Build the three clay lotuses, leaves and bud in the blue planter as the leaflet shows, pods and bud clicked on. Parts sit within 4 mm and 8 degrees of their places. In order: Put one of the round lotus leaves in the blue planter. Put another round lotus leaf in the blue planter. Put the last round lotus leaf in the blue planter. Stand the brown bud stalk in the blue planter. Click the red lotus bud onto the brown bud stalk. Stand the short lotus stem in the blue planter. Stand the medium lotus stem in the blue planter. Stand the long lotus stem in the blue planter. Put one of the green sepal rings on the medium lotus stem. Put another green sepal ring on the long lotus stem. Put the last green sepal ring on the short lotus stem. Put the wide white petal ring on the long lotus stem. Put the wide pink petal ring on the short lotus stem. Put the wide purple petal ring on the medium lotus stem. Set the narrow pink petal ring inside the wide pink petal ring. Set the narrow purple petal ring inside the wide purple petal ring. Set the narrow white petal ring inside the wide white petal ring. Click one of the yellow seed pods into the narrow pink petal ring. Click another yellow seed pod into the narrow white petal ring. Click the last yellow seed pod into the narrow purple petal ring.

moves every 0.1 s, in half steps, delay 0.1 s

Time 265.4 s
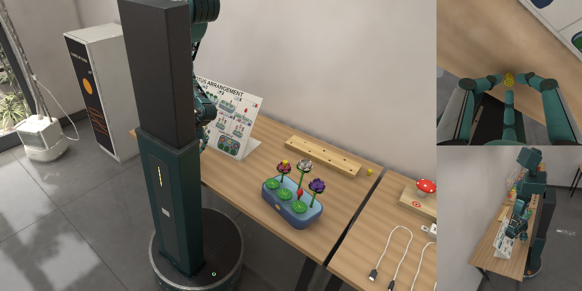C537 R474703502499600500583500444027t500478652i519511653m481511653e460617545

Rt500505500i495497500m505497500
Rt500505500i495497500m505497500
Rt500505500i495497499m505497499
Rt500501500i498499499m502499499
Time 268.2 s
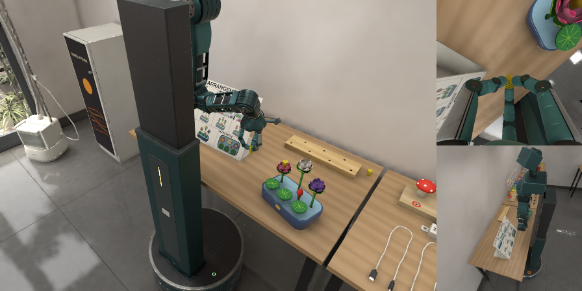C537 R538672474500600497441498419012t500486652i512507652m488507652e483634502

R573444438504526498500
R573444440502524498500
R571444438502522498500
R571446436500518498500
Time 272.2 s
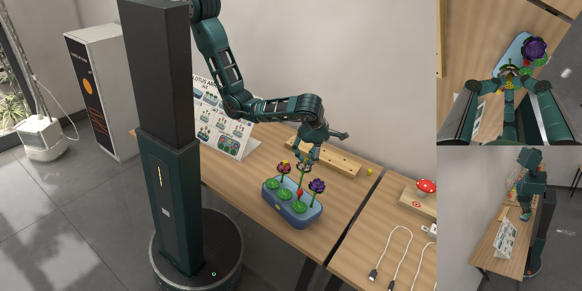C537 R576657438500600502423501437012t500485651i512507652m488507652e518622469

Rt500499500
R500498500t500499500i501501500m499501500
R500496500t500498500i501501500m499501500
R500492500t500494500i505503500m495503500
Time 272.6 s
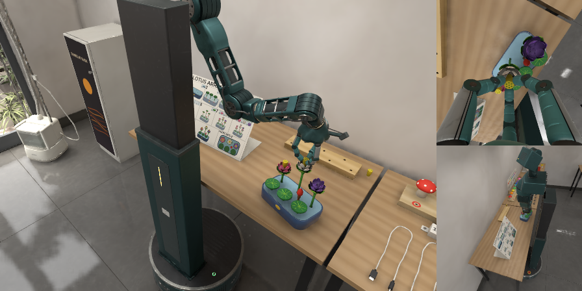C537 R576657438500600502423501436017t500483652i514508652m485508653e518621469

R500486500t500488500i512507500m489506500
R500474502t500489500m489506500
R502464506
R509460517498500500500i503502500
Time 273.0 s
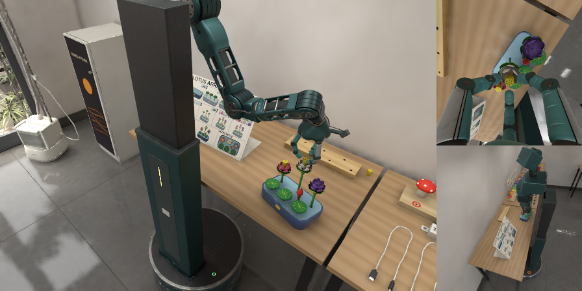C537 R577653438500600502423501437040t500472652i524514652m476514652e519620468

R517460535
R527462554498498500500
R536468571498496500500
R538478577
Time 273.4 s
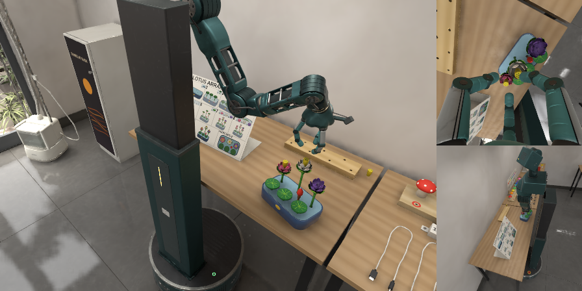C537 R581645447500600501423500436043t500470652i526515652m474515652e523620471

R536486575498498500500
R529496564
R522504548500498500500
R514508529
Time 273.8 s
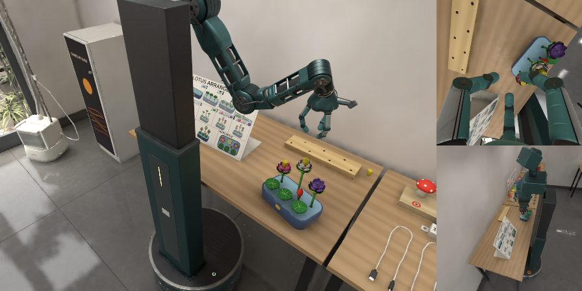C537 R588642462500600499424499435043t500470652i526515652m474515652e527620478

R507510513
R502508504
hold
hold
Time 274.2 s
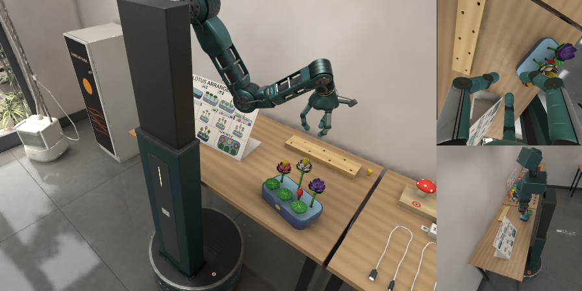C537 R590644465500600499425499434043t500470652i526515652m474515652e526621479

hold
B497500500
B488500500
B475500500
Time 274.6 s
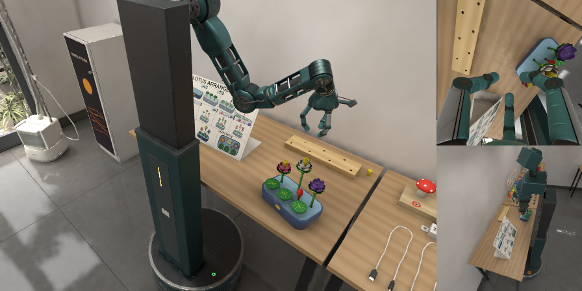C537 R589644464499600499425499434043t500470652i526515652m474515652e525621477

B461500500
B450500500
B443500500
B438500499
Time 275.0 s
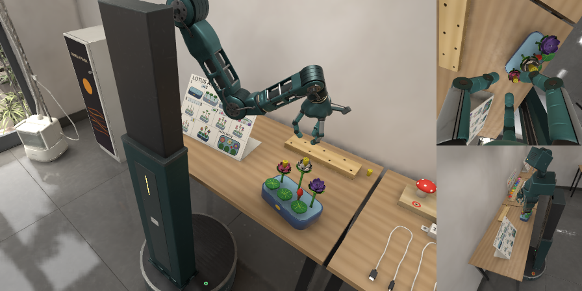C537 R576644448500600499425499434043t500470652i526515652m474515652e512621462

B437500499
B438500499
B443500500
B451500500
